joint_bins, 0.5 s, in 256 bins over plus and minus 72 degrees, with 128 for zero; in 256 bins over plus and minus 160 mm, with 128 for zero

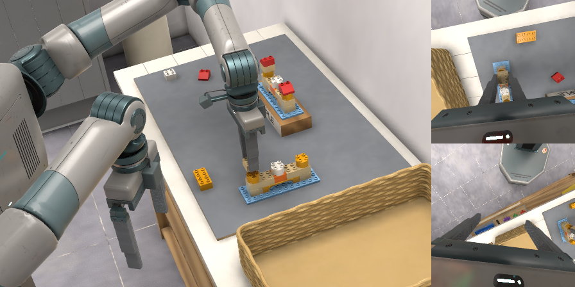R joints 114 39 -87 115 -65 98 -102, 494 -169 1038, 0 0 -100, 0 100 0, 128. L joints 110 48 -115 112 99 -76 94, 559 270 849, 0 0 -100, -56 83 0, 30. Torso joints 578. Base. Camera 967 -985 1931, -29 74 -61, 96 27 -13

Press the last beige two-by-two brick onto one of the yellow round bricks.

128 128 128 128 128 128 128 255 127 128 128 128 127 129 128 0 128 128 128 128
